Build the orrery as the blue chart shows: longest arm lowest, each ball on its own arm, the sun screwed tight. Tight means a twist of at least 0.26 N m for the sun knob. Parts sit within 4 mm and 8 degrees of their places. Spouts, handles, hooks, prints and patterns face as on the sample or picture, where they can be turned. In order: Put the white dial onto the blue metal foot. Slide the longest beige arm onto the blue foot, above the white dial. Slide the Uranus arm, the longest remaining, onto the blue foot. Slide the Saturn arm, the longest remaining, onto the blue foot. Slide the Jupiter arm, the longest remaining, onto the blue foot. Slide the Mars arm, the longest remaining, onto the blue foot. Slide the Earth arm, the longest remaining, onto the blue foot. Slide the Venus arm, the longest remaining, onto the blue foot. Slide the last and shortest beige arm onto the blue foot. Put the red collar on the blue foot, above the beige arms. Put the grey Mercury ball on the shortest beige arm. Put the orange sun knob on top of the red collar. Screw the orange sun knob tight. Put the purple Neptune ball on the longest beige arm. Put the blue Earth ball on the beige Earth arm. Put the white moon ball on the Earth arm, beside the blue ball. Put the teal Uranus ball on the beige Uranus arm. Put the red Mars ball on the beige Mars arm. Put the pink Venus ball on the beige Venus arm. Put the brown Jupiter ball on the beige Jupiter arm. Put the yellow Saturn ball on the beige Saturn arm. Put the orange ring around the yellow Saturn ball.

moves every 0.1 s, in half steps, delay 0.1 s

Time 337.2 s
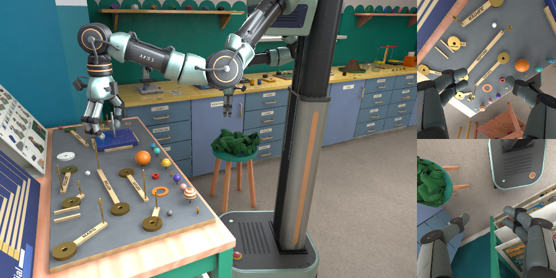C523 R523606591499600504488504401059t500461646i512538646m488538646e600532593 L428570436499600500535500594064t500541641i512460642m488460642e503532445

B561494431
B554494438
B543496450
R507498500499500502500 B528497467
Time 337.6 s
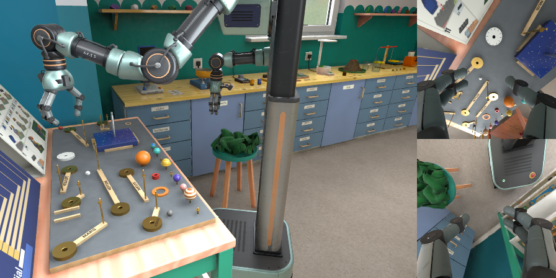C523 R509606603501600504468504405059t500461646i512538646m488538646e586532588 L384572471501600500553500585064t500541641i512460642m488460642e458532465

B511499486
hold
hold
hold
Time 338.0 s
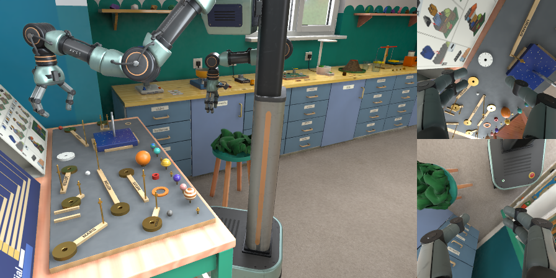C523 R507606605501600503464503407059t500461646i512538646m488538646e585532588 L377571479500600500557500582064t500541641i512460642m488460642e454532467

hold
L492502505
hold
hold
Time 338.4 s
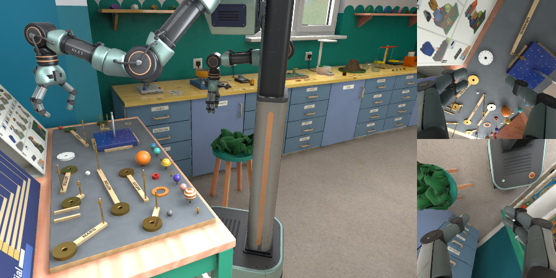C523 R508606605501600503465503407059t500461646i512538646m488538646e584532588 L377571478500600500557500582064t500541641i512460642m488460642e454532467

hold
hold
hold
L500508500500502500500
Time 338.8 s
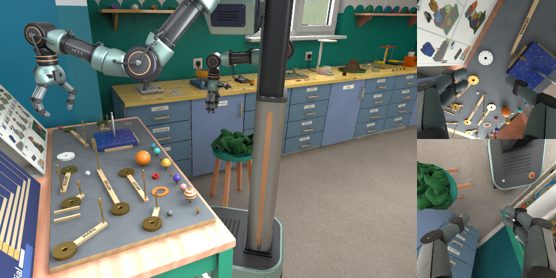C523 R508606605501600503465503407059t500461646i512538646m488538646e584532588 L378571478500600500557500582064t500541641i512460642m488460642e454532467

L500520500500506500500
L503540499500510500500
L503560499500516500500
L503582499500520500500
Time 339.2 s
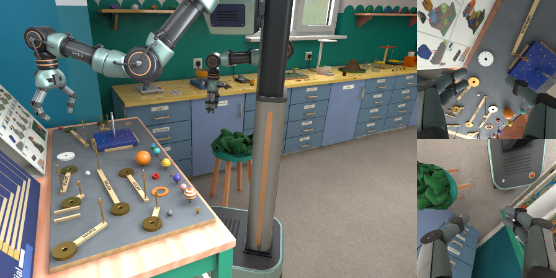C523 R508606605501600503465503407059t500461646i512538646m488538646e584532588 L377575478500600500560500580064t500541641i512460642m488460642e455533468

L501590498500522500500
L501588498499522502500
L499572497499520502500
L501552498502514501500
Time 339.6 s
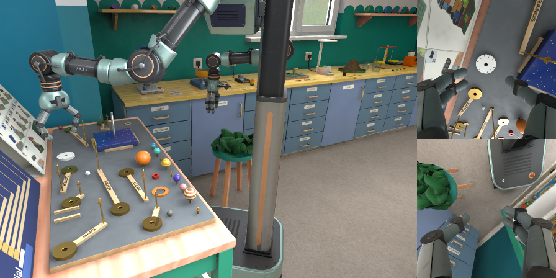C523 R508606605501600503465503407059t500461646i512538646m488538646e584532588 L377593477501600500571500571064t500541641i512460642m488460642e456534470

L500530500502508501500
L502516501
L502508501
hold
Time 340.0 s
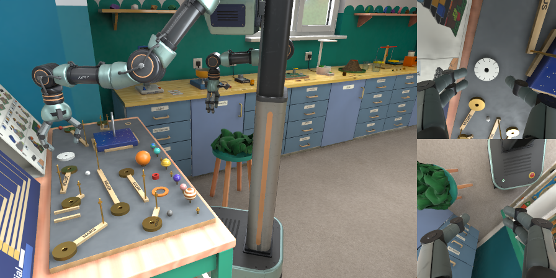C523 R508606605501600503465503407059t500461646i512538646m488538646e584532588 L377601477500600500576499565064t500541641i512460642m488460642e456534471

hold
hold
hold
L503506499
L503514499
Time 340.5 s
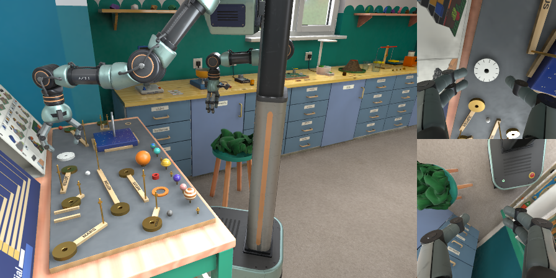C523 R508606605501600503465503407059t500461646i512538646m488538646e584532588 L377602477500600500576500565064t500541641i512460642m488460642e456534471

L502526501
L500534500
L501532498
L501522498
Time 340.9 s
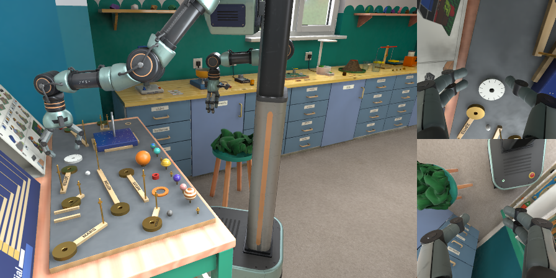C523 R508606605501600503465503407059t500461646i512538646m488538646e584532588 L377609477501600500576499566064t500541641i512460642m488460642e454533472

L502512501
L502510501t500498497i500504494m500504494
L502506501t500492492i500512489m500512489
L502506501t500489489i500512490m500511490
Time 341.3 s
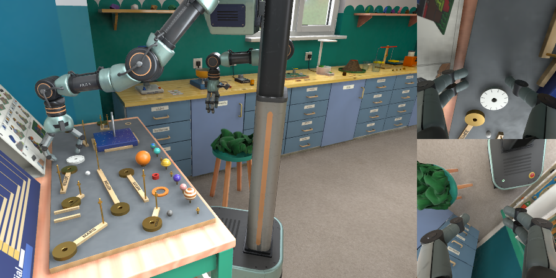C523 R508606605501600503465503407059t500461646i512538646m488538646e584532588 L377611477500600500576500565055t500538637i512466636m488466636e454533473

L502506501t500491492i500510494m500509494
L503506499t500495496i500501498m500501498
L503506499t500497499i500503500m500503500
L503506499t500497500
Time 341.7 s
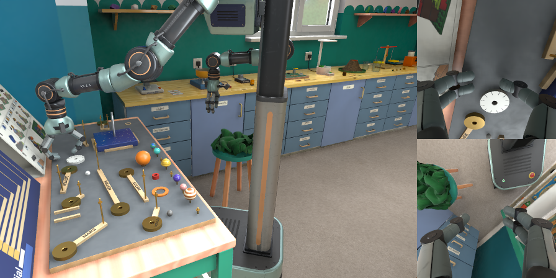C523 R508606605501600503465503407059t500461646i512538646m488538646e584532588 L377613477500600500576500565039t500529629i512473630m488473631e453533473

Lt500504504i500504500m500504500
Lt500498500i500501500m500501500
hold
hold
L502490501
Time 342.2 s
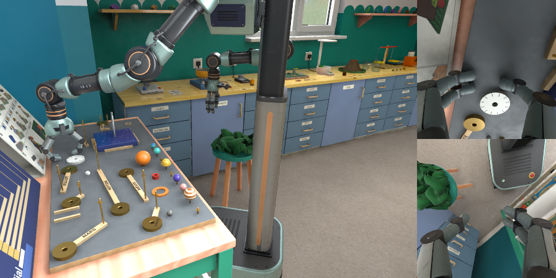C523 R508606605501600503465503407059t500461646i512538646m488538646e584532588 L377614477500600500576500565034t500527630i512476631m488475631e453532473

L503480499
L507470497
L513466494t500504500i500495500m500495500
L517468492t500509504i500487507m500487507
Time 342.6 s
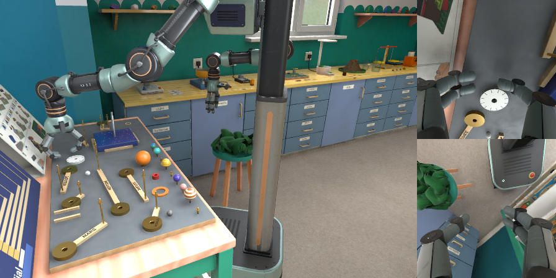C523 R508606605501600503465503407059t500461646i512538646m488538646e584532588 L377611477500600500576500565033t500526629i512476631m488475631e455533472

L522476487t500513510i500488509m500489509
L535476481t500512510
L544472478i500495505m500495505
L541474478i500497503
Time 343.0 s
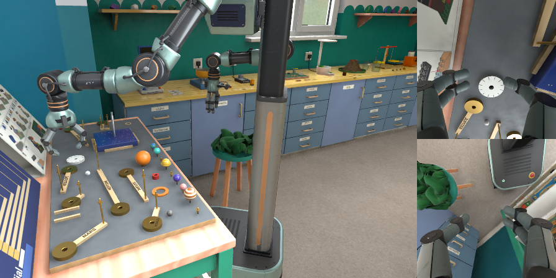C523 R508606605501600503465503407059t500461646i512538646m488538646e584532588 L383604474500600500576500566060t500540639i512463639m488463639e463539466

L531480484t500501501
L517492492
L507500497
L502502501
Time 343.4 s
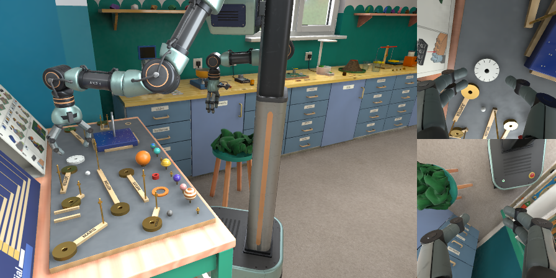C523 R508606605501600503465503407059t500461646i512538646m488538646e584532588 L388601471500600500576500565065t500542641i512460642m488460642e467540462

L502500501
hold
hold
hold
L502506501
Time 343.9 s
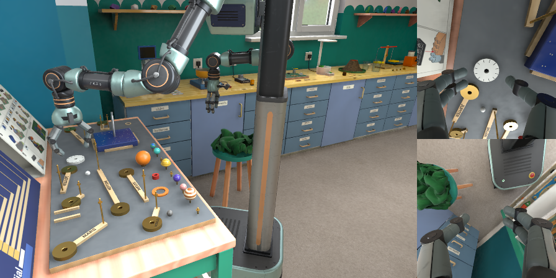C523 R508606605501600503465503407059t500461646i512538646m488538646e584532588 L388602471500600500576500565065t500542641i512460642m488460642e467540462

L500514500
L500526500
L500532500
L503530499
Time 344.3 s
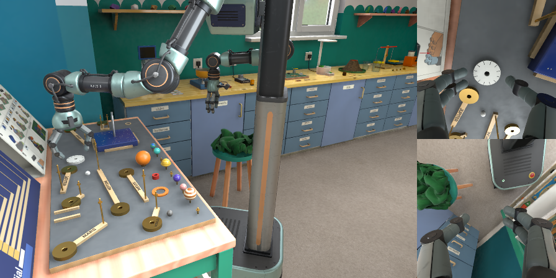C523 R508606605501600503465503407059t500461646i512538646m488538646e584532588 L388606471500600500576499565065t500542641i512460642m488460642e467540463

L503520499
L503512499
L502510501t500497497i500504494m500504494
L502508501t500491492i500512489m500512489
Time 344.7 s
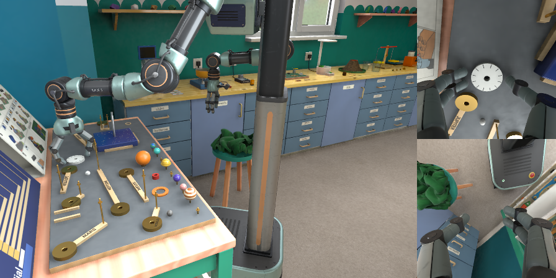C523 R508606605501600503465503407059t500461646i512538646m488538646e584532588 L388611471500600500576500565064t500542641i512460642m488460642e466540464

L502506501t500489489i500511490m500511490
L503506499t500491492i500509494m500510494
L503506499t500497499i500497500m500497500
L503506499t500502507i500498501m500498501
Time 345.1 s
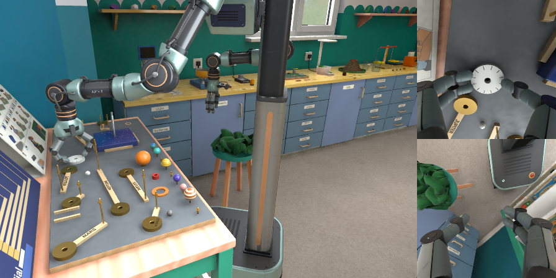C523 R508606605501600503465503407059t500461646i512538646m488538646e584532588 L388612471500600500576500565044t500532630i512471631m488471632e466540465

L503508499t500503509i500500501m500500501
L503510499i500501500m500501500
Lt500498498i500504498m500504498
hold
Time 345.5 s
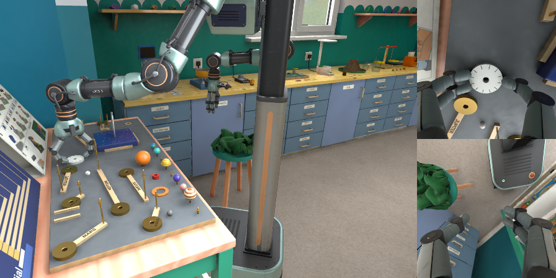C523 R508606605500600503465503407059t500461646i512538646m488538646e584532588 L388612471500600501576500565049t500534637i512468633m488468632e466540465

Lt500497497
Lt500496498
Lt500495499m500502500
L503504499
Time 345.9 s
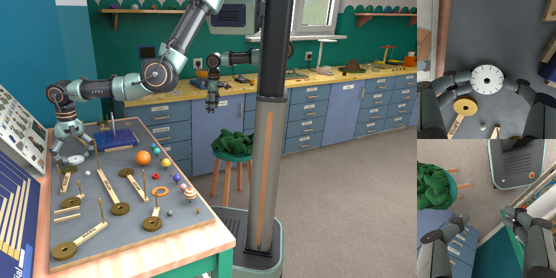C523 R508606605501600503465503407059t500461646i512538646m488538646e584532588 L388613471500600500576500565049t500535634i512469631m488469631e466540465

L503498499
L503488499
L502474501
L501454505
L502430515500502500500t500495497i500505499m500504499
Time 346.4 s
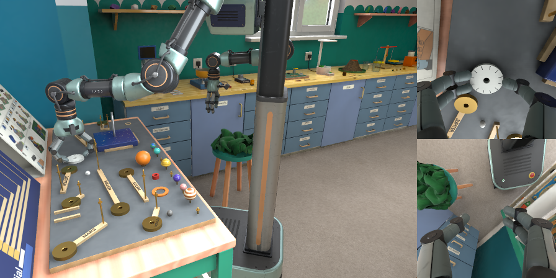C523 R508606605501600503465503407059t500461646i512538646m488538646e584532588 L388611471500600500576500565048t500534634i512469631m488469631e466540464

L500414526
L499418537500504500500t500493497m500505499
L496434542
L497454536t500492498i500506499m500506499
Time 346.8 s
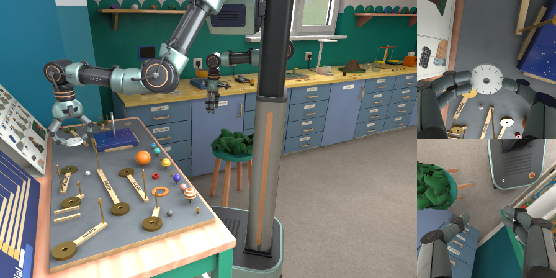C523 R508606605501600503465503407059t500461646i512538646m488538646e584532588 L388596476500600500577500564048t500534633i512469632m488469631e466540465

L498468529500502500500
L500470535500504500500
L496460552500504500500
L495454574500506500500
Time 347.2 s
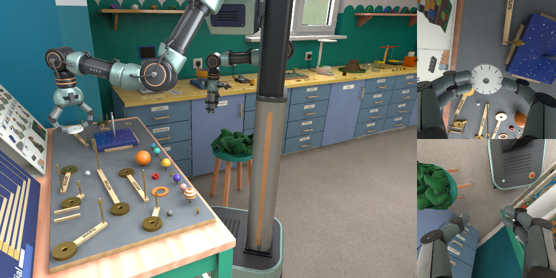C523 R508606605501600503465503407059t500461646i512538646m488538646e584532588 L387588483500600500578500563047t500533632i512469632m488469632e465540469

L492452594500508500500
L493456608500508500500
L492462612500508500500
L493476604500508500500
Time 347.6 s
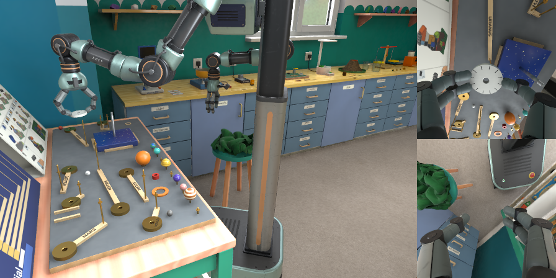C523 R508606605501600503465503407059t500461646i512538646m488538646e584532588 L385579501500600500581500559047t500533632i512469632m488469632e461538484

L494484590500508500500
L496492563500506500500
L498496541
L500498519
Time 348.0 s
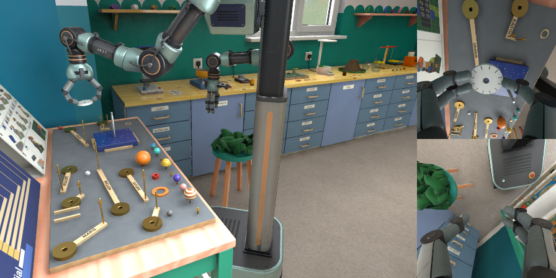C523 R508606605501600503465503407059t500461646i512538646m488538646e584532587 L383575519500600500584500555047t500533632i512469632m488469632e458534498

hold
hold
hold
hold
L501500498
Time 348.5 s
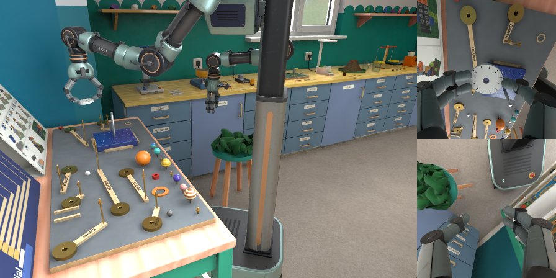C523 R508606605501600503465503407059t500461646i512538646m488538646e584532588 L383575522500600500584500554047t500533632i512469632m488469632e458533500

L499500497
hold
hold
hold
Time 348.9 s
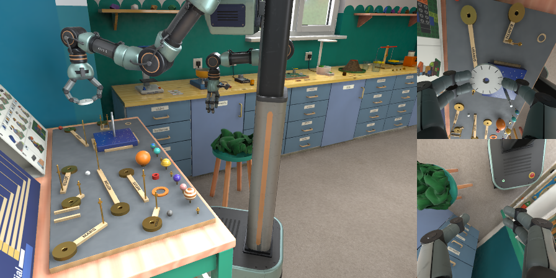C523 R508606605501600503465503407059t500461646i512538646m488538646e584532588 L383576522500600500584500554047t500533632i512469632m488469632e458533500

B497497503
B487490512
B473480525
B462472535
B459469537
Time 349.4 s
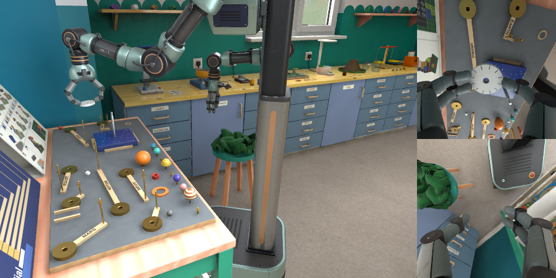C523 R510606606501600504468504405059t500461646i512538646m488538646e588532592 L387577518501600500582499557047t500533632i512469632m488469632e465533500

L511492505499502502500 B462471534
B471479526
B485489515
hold
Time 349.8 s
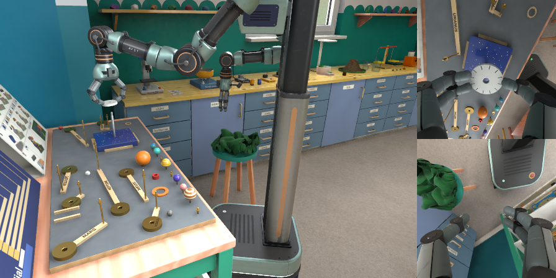C523 R523606612499600503477503403059t500461646i512538646m488538646e600532604 L410575514499600500577501564047t500533632i512469632m488469632e486533501

hold
hold
hold
hold
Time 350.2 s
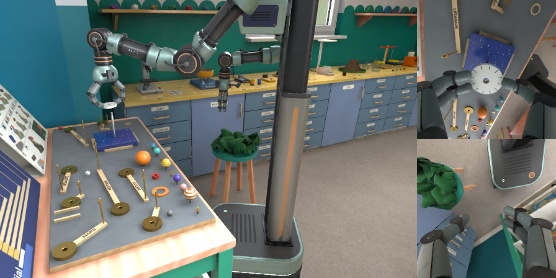C523 R521606611500600504477504403059t500461646i512538646m488538646e600532605 L408576512500600500576500565047t500533632i512469632m488469632e486533501

hold
hold
hold
L497500498
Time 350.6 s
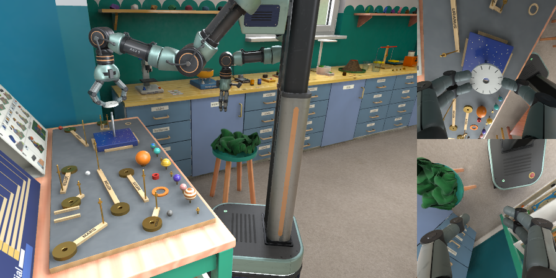C523 R522606612500600503477503403059t500461646i512538646m488538646e600532605 L410576513500600500576500565047t500533632i512469632m488469632e487533501

hold
L505498499
L507500497
L505504496
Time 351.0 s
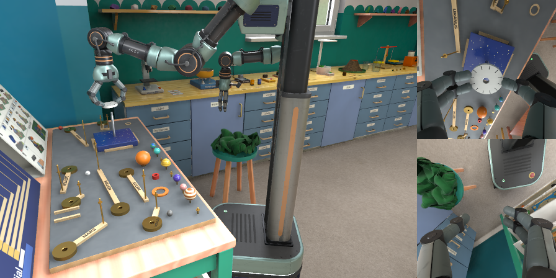C523 R522606612500600503478503403059t500461646i512538646m488538646e600532605 L409576512500600500576500565047t500533632i512469632m488469632e487533501

L503506495500498500500
L503506495
L502504497
L503504499
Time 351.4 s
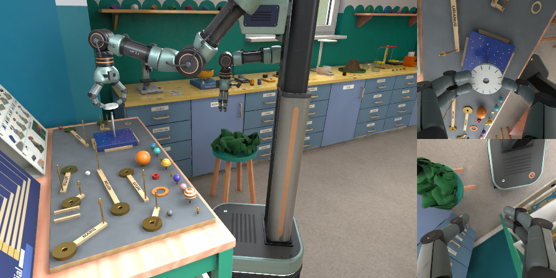C523 R522606612500600503478503403059t500461646i512538646m488538646e600532605 L410577512500600500576500565047t500533632i512469632m488469632e487533501

hold
hold
hold
L503508499
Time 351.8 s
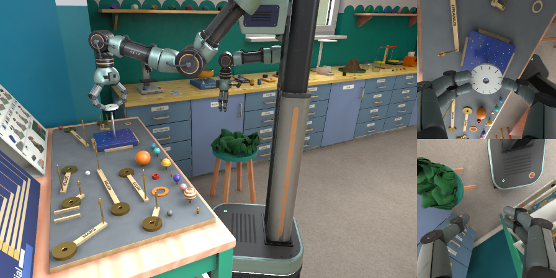C523 R522606612500600503478503403059t500461646i512538646m488538646e600532605 L410578512500600500576500565047t500533632i512469632m488469632e487534501

L504516500
L506520501
L504518500
L503520499
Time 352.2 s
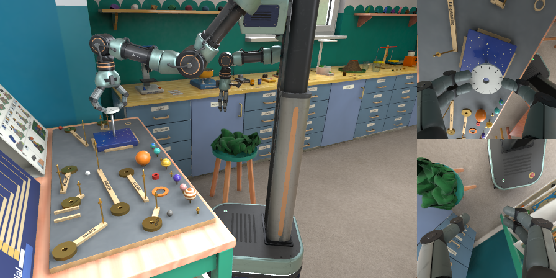C523 R522606612500600503478503403059t500461646i512538646m488538646e600532605 L411581512500600500576500565047t500533632i512469632m488469632e488534501

L501522498
L503534499
L503546499
L503560499
